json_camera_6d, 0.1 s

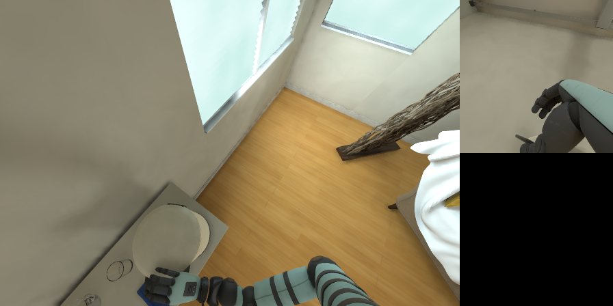R -238 435 498, -93 4 37, -34 -51 -79, 50, tips 15 14 124, 23 79 125, 5 80 126, -14 80 122, -35 80 109. Base. Camera 1839, 0 -44 -90
{"arm": {"position": [-0.238, 0.435, 0.498], "rotation": [-0.158, 0.857, -0.491, -0.337, -0.514, -0.789], "gripper": 0.050, "thumb": [0.015, 0.014, 0.124], "index": [0.023, 0.079, 0.125], "middle": [0.005, 0.080, 0.126], "ring": [-0.014, 0.080, 0.122], "little": [-0.035, 0.080, 0.109]}, "base": [0.000, 0.000, 0.000]}

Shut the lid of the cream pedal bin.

{"arm": {"position": [-0.239, 0.437, 0.501], "rotation": [-0.163, 0.863, -0.479, -0.337, -0.505, -0.795], "gripper": 0.048, "thumb": [0.015, 0.015, 0.124], "index": [0.023, 0.079, 0.125], "middle": [0.005, 0.080, 0.126], "ring": [-0.014, 0.079, 0.122], "little": [-0.034, 0.080, 0.109]}, "base": [0.000, 0.000, 0.000]}
